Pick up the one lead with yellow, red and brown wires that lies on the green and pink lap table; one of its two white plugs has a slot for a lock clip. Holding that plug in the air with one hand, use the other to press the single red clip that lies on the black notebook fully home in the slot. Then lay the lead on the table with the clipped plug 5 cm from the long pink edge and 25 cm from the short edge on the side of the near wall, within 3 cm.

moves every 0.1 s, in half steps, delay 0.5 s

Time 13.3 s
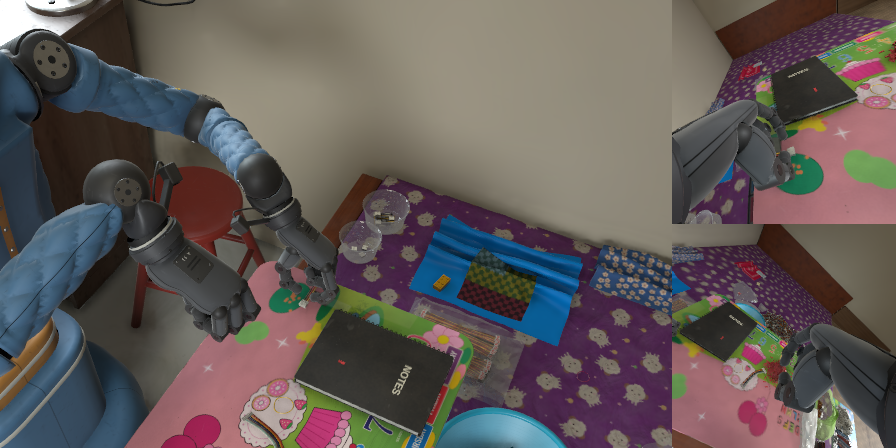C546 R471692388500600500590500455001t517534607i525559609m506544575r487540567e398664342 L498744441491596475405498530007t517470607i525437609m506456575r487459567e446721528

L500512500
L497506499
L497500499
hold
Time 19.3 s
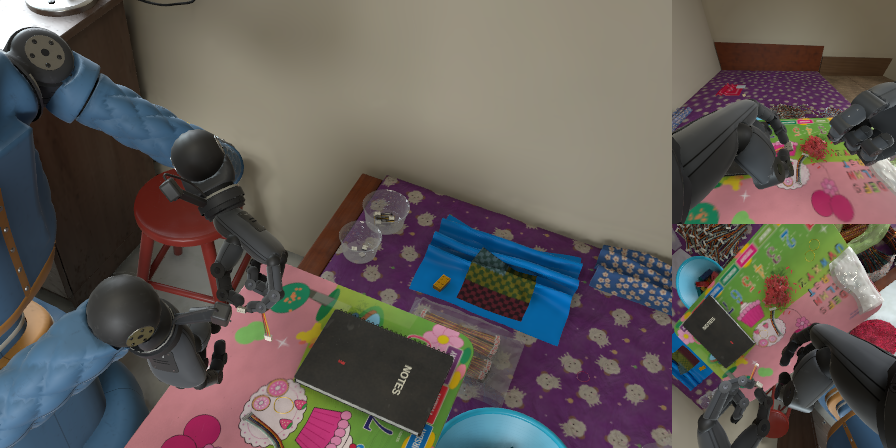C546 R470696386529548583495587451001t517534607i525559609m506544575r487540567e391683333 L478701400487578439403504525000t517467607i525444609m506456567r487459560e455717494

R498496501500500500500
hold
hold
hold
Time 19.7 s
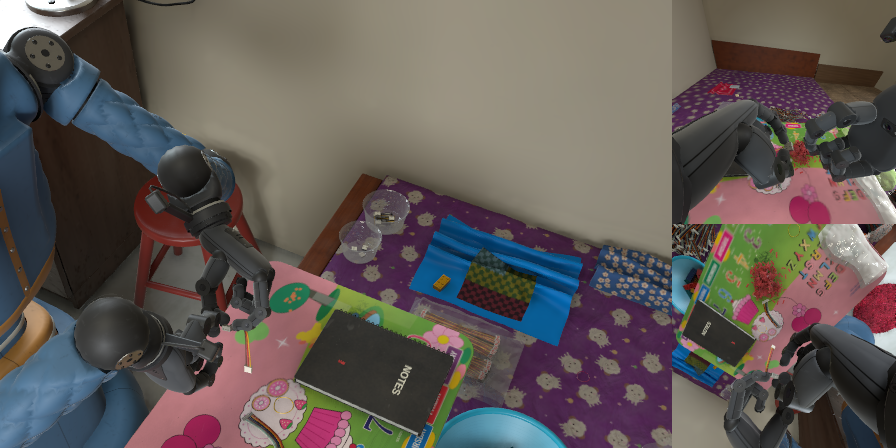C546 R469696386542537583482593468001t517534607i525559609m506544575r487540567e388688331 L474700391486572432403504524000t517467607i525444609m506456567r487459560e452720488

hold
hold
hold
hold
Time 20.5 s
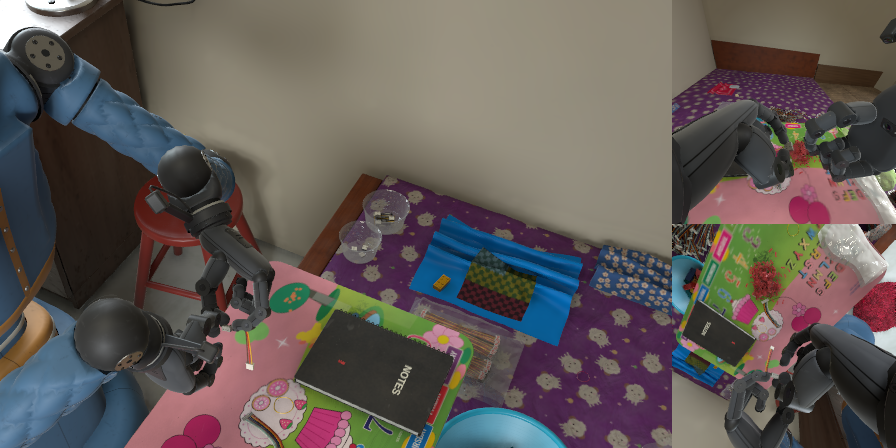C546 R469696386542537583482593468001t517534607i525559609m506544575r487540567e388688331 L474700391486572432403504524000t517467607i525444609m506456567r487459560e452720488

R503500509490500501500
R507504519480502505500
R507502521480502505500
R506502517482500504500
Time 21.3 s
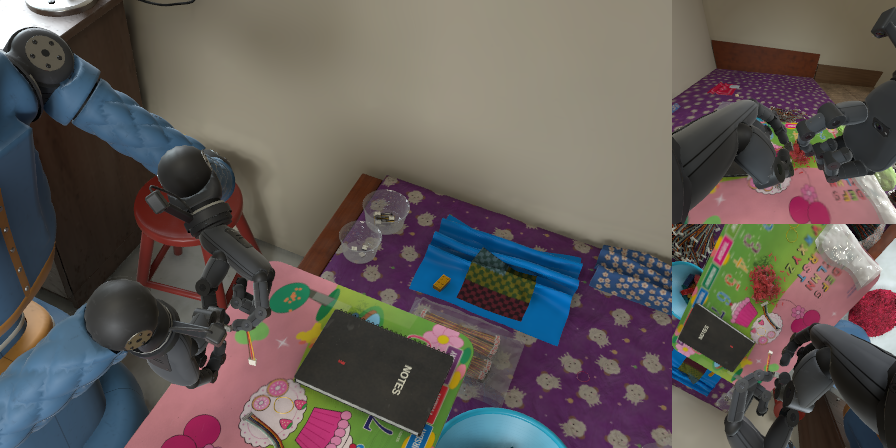C546 R471697388542545579480589460001t517534607i525559609m506544575r487540567e390686333 L474700391486572432403504524000t517467607i525444609m506456567r487459560e452720488

R498498501
hold
hold
hold
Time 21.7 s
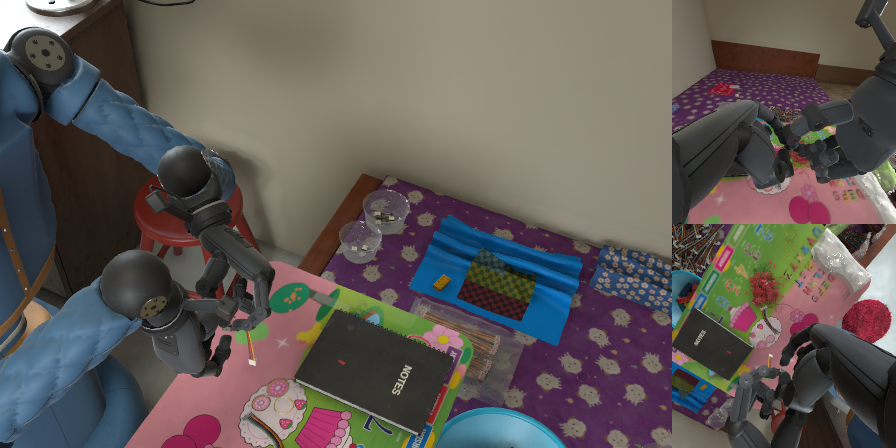C546 R472698390541554574478584451001t517534607i525559609m506544575r487540567e394682337 L474700391486572432403504524000t517467607i525444609m506456567r487459560e452720488

R497496503
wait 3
Rt500505501i499495500
hold
Rt500505500i499495500
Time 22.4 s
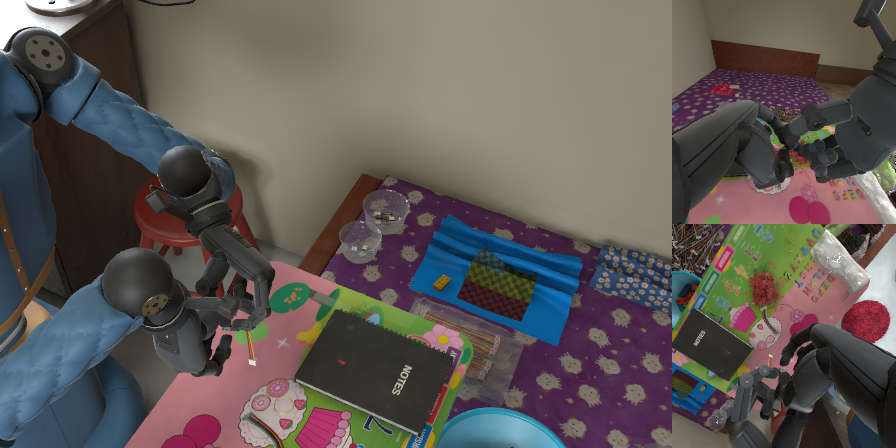C546 R472698391541554574477584451001t517534607i525559609m506544575r487540567e394681337 L474700391486572432403504524000t517467607i525444609m506456567r487459560e452720488

Rt500500499i500499499
Rt501502498i500497498m500500499r500500499
Rt501505497i499494496m500500497r500500497
Rt501507496i499493496
Rm500500497r500500497
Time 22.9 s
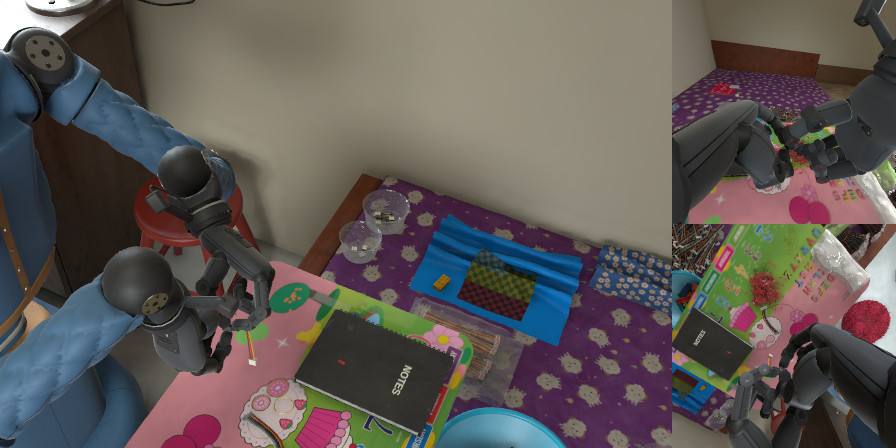C546 R472698391541554574477584451000t517537608i525555610m506544575r487540567e394681337 L474700391486572432403504524000t517467607i525444609m506456567r487459560e452720488

Rt501507497m500500497r500500497
Ri499493496m500500497r500500497
Rm500500497r500500497
Rm500500497r500500497
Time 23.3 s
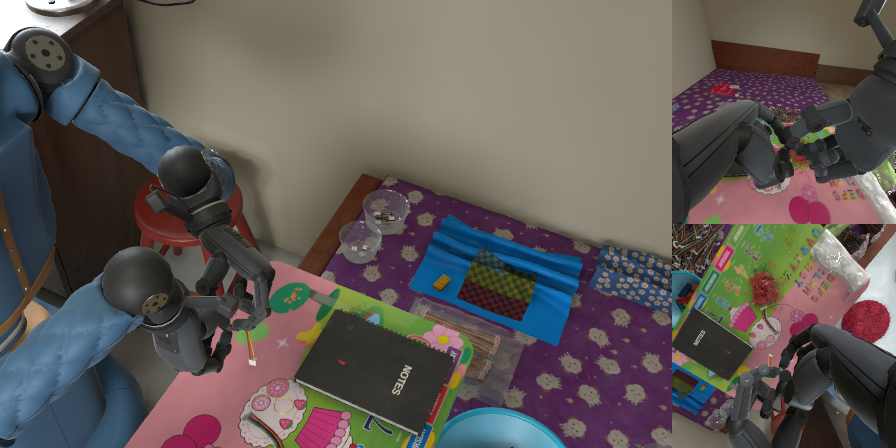C546 R472698391541554574477584451000t517538607i525555609m506544573r487540565e394681337 L474700391486572432403504524000t517467607i525444609m506456567r487459560e452720488

hold
Rm500500497r500501498 Lt500499500i500501499
Lt499500500i500501500
Rm500500497r500501498 Lt500501500i500499500
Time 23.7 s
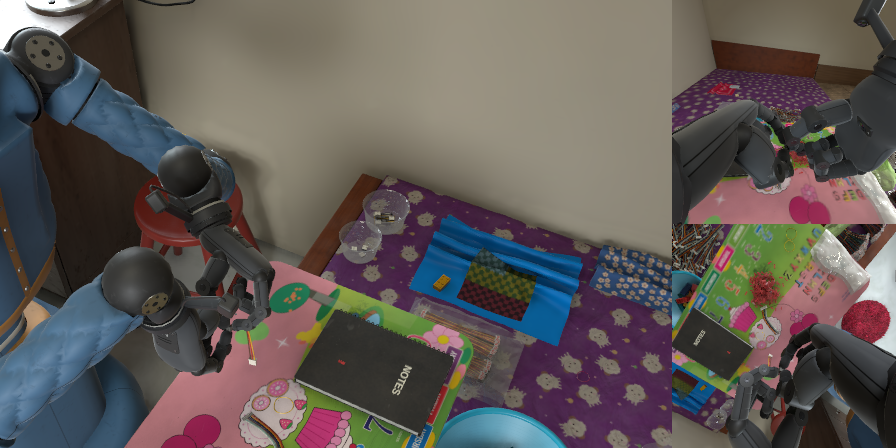C546 R472698391541554574477584451000t517538607i525555609m506544570r487540561e394681337 L474700391486572432403504524000t517467607i525444609m506456567r487459560e452720488

Lt500502500i500498500
Lt500503500i500497500
Rm500501499r500502499 Lt500504500i500495500m500500501r500500501
Li500494500m500500504r500501504
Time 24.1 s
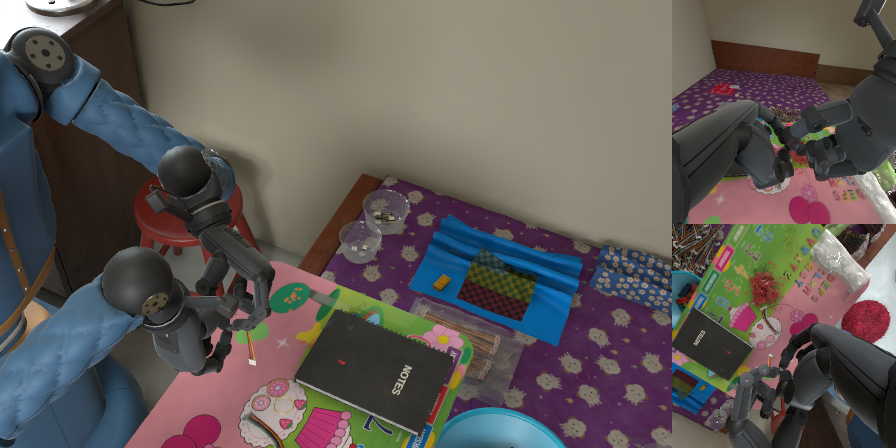C546 R472698391541554574477584451000t517538607i525555609m506544566r487541559e394681337 L474700391486572432403504524000t517467607i525444609m506456567r487459560e452720488

Lt500501500m500500506r500501505
Lm500500506r500501505
hold
Lm500500502
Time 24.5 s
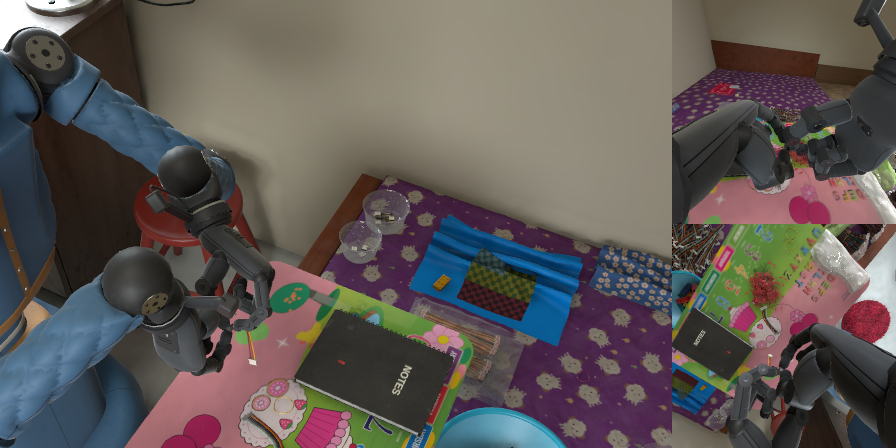C546 R472698391541554574477584451000t517538607i525555609m506544564r487541557e394681337 L474700391486572432403504524004t517469607i525442609m506456567r487459560e452720488

Lr500500501
L498492505
L501482515
L507472527502500499500
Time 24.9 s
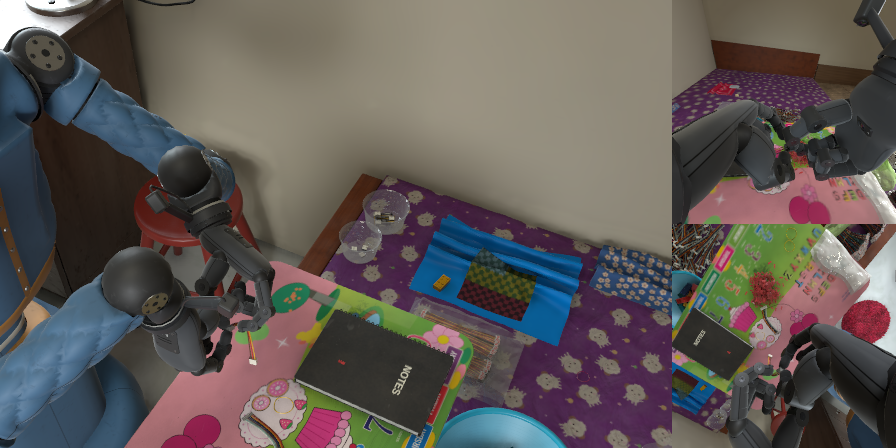C546 R472698391541554574477584451000t517538607i525555609m506545563r486543556e394681337 L474700391486572432403504524008t517471607i525437609m506456573r487460565e452720488

L513468538504500499500e518476521
L526484538511500496500
L544518529525500493500
R494498500 L556542521533500492500
R489498498500502500500 L557552516535500492500
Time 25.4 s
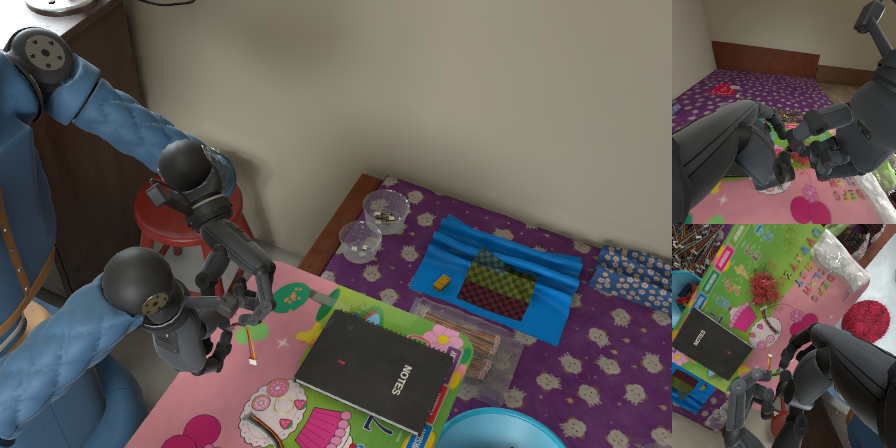C546 R472698391541554574477584451000t517538607i525555609m506545563r486543556e394681338 L474698393486572432403504524008t517471607i525437609m506456574r487460567e453719488

R483498495500504500500 L556552514535500490500
R481498494500506500500 L558552515535500490500
R479496495501506502500e494512494 L558554515533500491500
R477496495499504503500 L556554514533500491500
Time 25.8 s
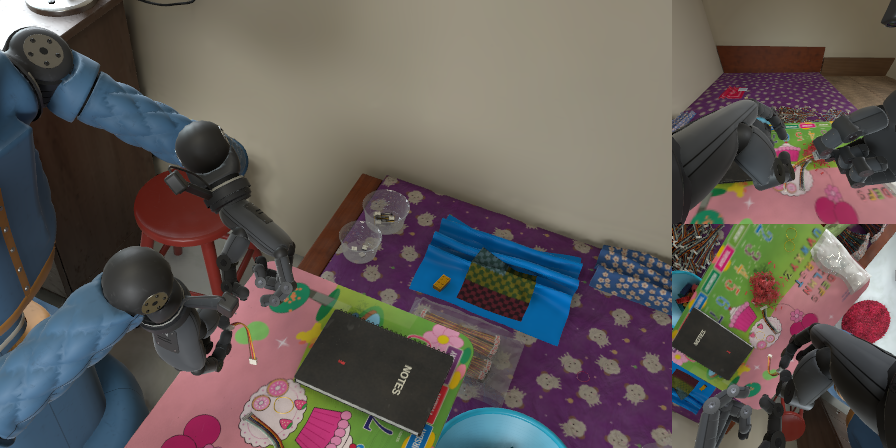C546 R472698391541554574477584451000t517538607i525555609m506545563r486543556e394681337 L483699401489581442403504525008t517471607i525437609m506456574r487460567e457714493

R474498492499506503500 L556556514535500490500
R471498491501508502500 L556554514535500490500
R472498493501506502500 L546558511529500492500
R475496494498506501500 L532562506519500493500
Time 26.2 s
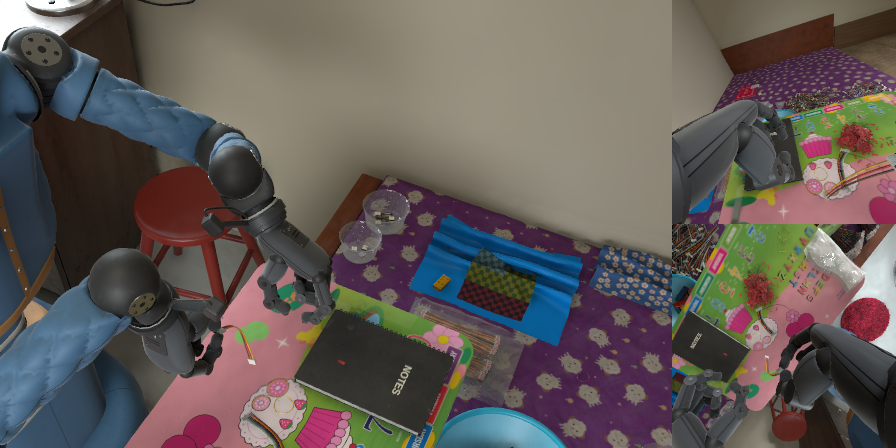C546 R469698390543554572475584451000t517538607i525555609m506545563r486543556e392682335 L496712404495594466404504527008t517471607i525437609m506456574r487460567e459709493

R476496493498506501500i500492495 L517562505509500497500
R479496495501504502500e487496488 L503552503e492514501
R486498496501502502500e490492491 L498532501499500498500
hold
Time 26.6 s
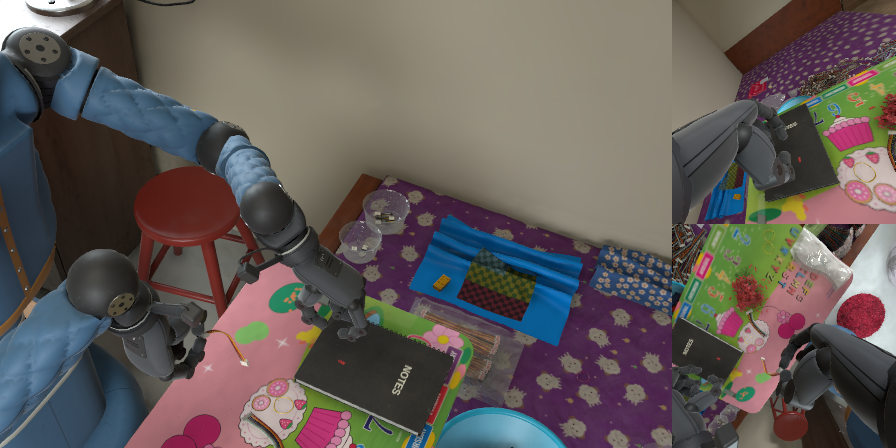C546 R464698388545555570472583453000t517538607i525555609m506545563r486543556e390684332 L508724408500599489404504528008t517471607i525437609m506456574r487460567e460706490

R496498501
L498496501
hold
hold
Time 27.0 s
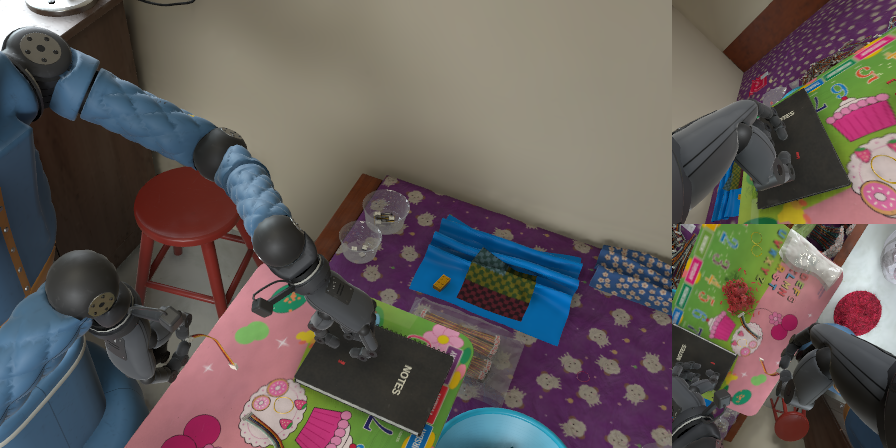C546 R459698386548556568469583454000t517538607i525555609m506545563r486543556e387684329 L513738409503600498404503528008t517471607i525437609m506456574r487460567e459708489

hold
hold
hold
hold
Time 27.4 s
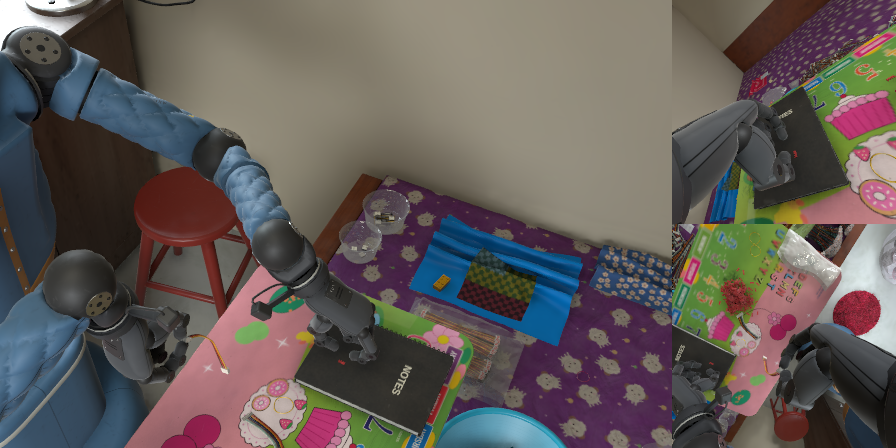C546 R459698386548556568469583453000t517538607i525555609m506545563r486543556e386683329 L513739409504600498404504528008t517471607i525437609m506456574r487460567e459709489

hold
hold
hold
hold
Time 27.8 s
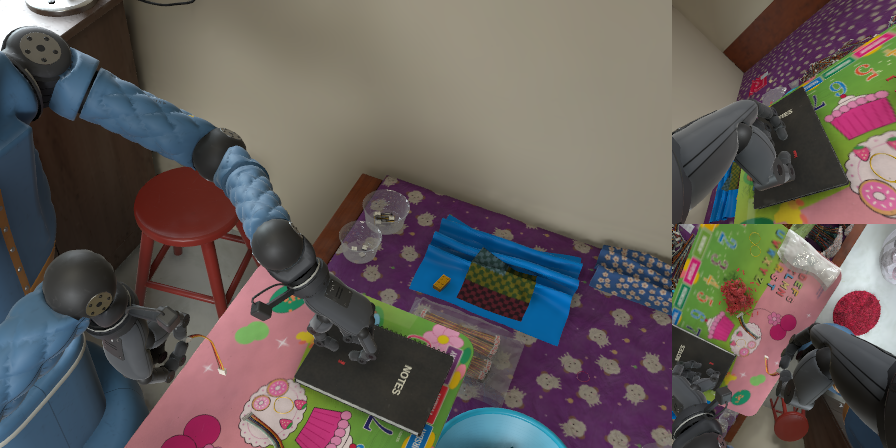C546 R459698386548556568469583453000t517538607i525555609m506545563r486543556e386683329 L513739409504600498404504528008t517471607i525437609m506456574r487460567e459709489

L498510501
L496522501500502500500
L496524501
L498518501
L498514501
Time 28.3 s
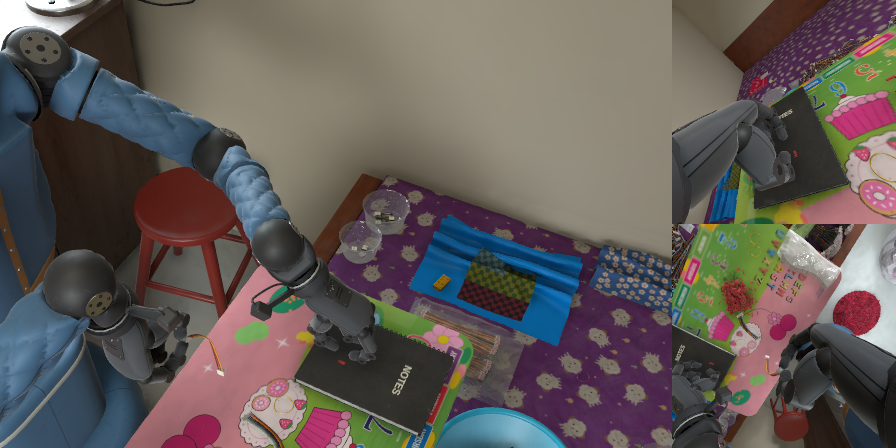C546 R459698386548556568469583453000t517538607i525555609m506545563r486543556e386683329 L513739409504600498404504528008t517471607i525437609m506456574r487460567e459709489

L496510501
hold
L498498501
hold
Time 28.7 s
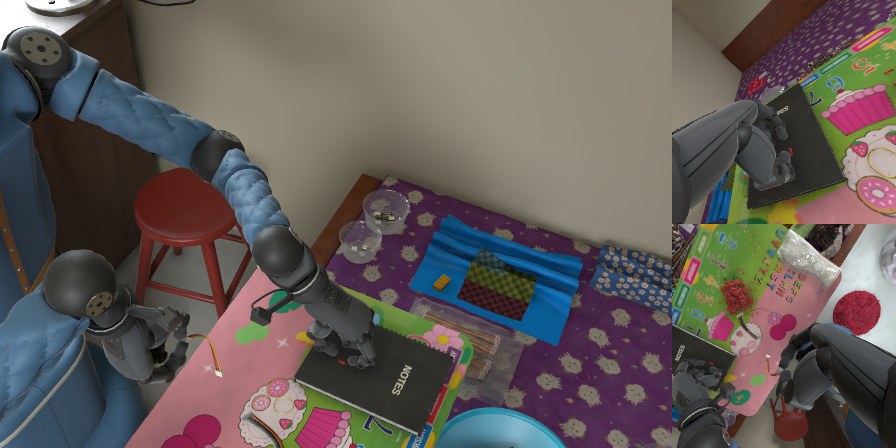C546 R459698386548556568469583453000t517538607i525555609m506545563r486543556e386683329 L513743409503600498404504529008t517471607i525437609m506456574r487460567e458710490

hold
hold
L498498501t501499501
L498500501
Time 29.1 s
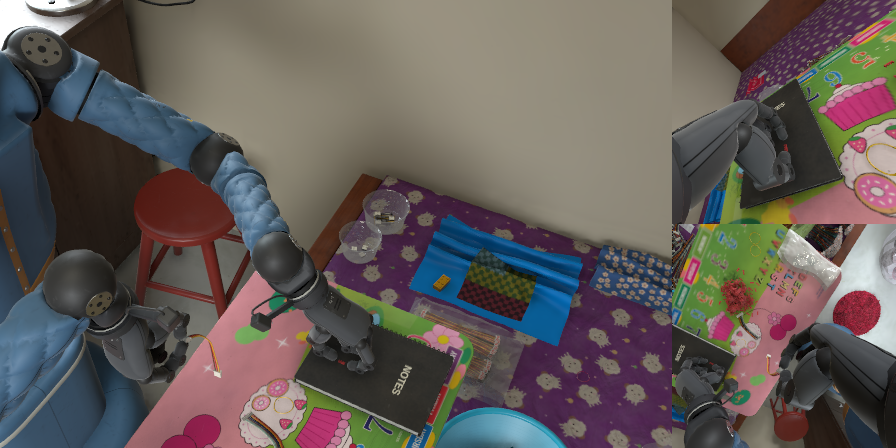C546 R459698387548556568469583453000t517538607i525555609m506545563r486543556e386683329 L513746409503600498404504529008t517471607i525437609m506456574r487460567e457712490

hold
L498502501
Rt502506498
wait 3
Lt500497500i500505500
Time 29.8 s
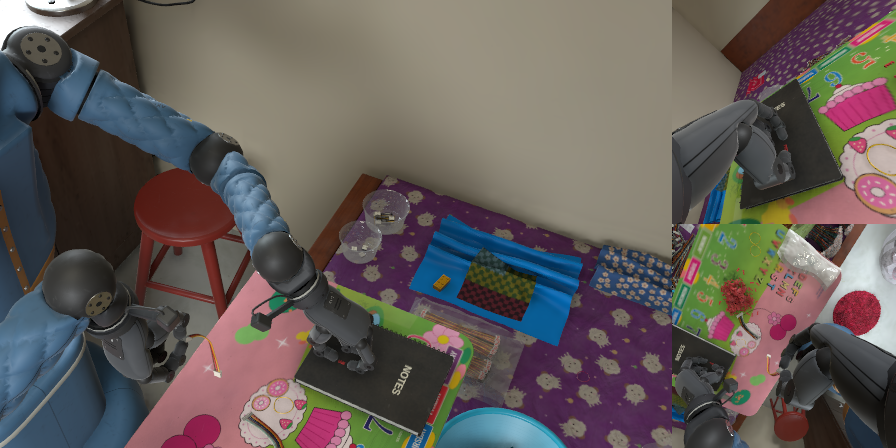C546 R459698387548556568469583453000t517538607i525555609m506545563r486543556e386683329 L513746409504600498404504529007t517470608i525437609m506456574r487460567e457712490

hold
L498500501t500497500i500505500
Lt500497500i500505499
Li500505500
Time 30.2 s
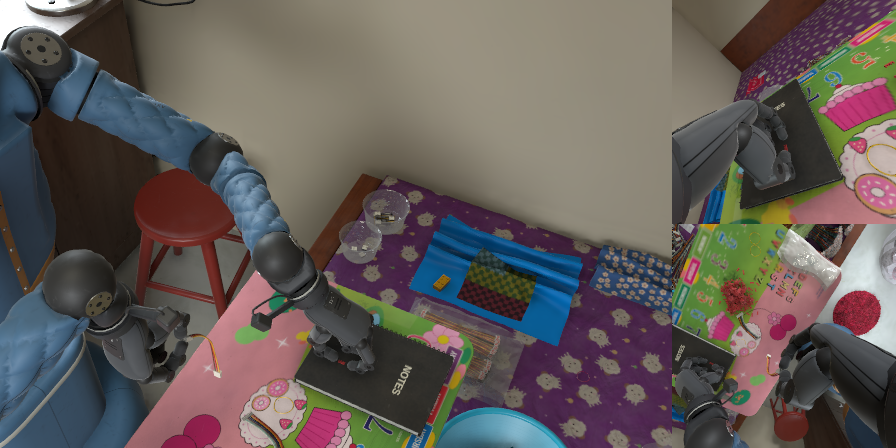C546 R459698386548556568469583453000t517538608i525554609m506545563r486543556e386683329 L513746409503600498404504529007t517470608i525437609m506456574r487460567e457712489

Lt500497501i500505500
Lt500502500i500501500
Lt500499499i500502498
Lt501497498i500504497m500500497r500500497
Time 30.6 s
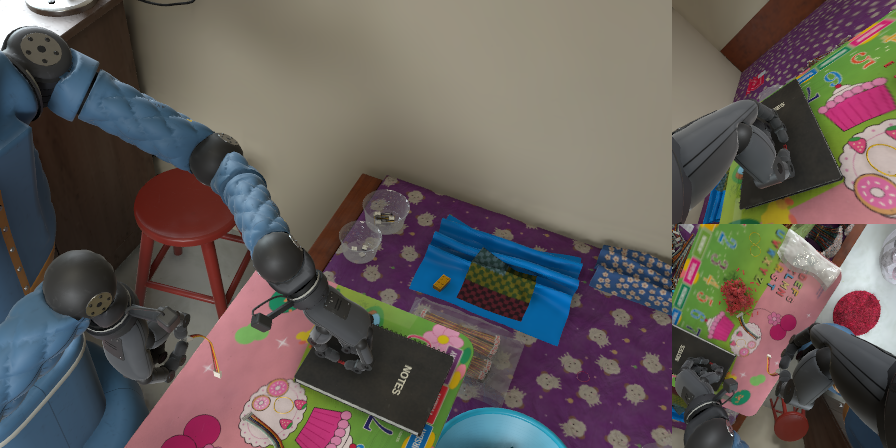C546 R459698386548556568469583453000t517538608i525554609m506545563r486543556e386683329 L513746409503600498404504529002t517467607i525442609m506456574r487460567e457712489

Lt501495498i500505497
Lm500500497r500500497
Lt501494498i500506497m500500497r500500497
Lm500500497r500500497
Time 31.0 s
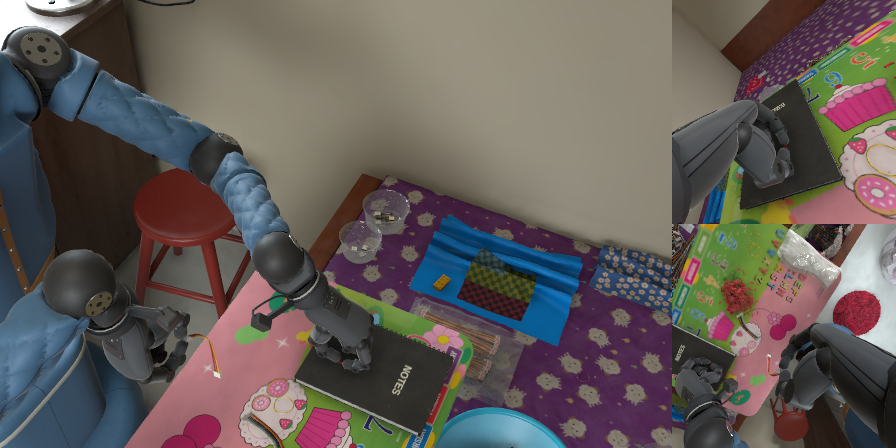C546 R459698386548556568469583453000t517538608i525554609m506545563r486543556e386683329 L513746409503600498404504529000t517467607i525445609m506456574r487460567e457712489

Lm500500497r500500497
hold
Lm500500497r500499497
hold
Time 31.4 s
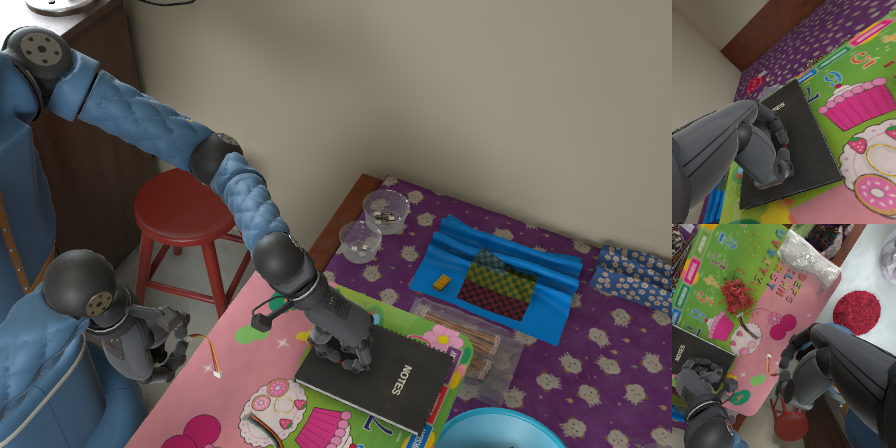C546 R459698386548556568469583453000t517538608i525554609m506545563r486543556e386683329 L513746409503600498404504529000t517466607i525445609m506456571r487460563e457712489

hold
R496498506505502496500 L498488501m500499498r500499498
R493498511512502492500 L498472501
R489498512515502488500 L498454501500500500500
R488498515515502488500 L496444501
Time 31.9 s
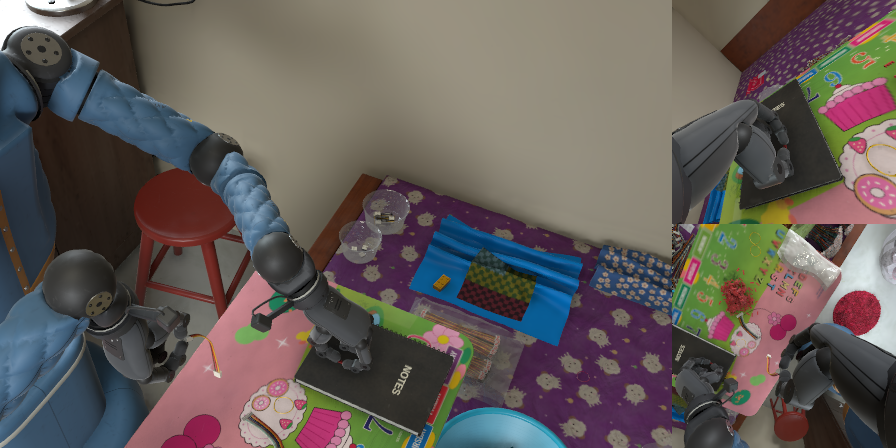C546 R459698386548556568469583453000t517538608i525554609m506545563r486543556e386683329 L513746409503600498404504529000t517466607i525445609m506456568r487460560e457712489

R488498515515502488500 L489430504495502504500
R489498517517500488500 L477418506489504506500
R489498517518500490500 L462424511480506509500
R489498517518502490500 L448438514474508516500
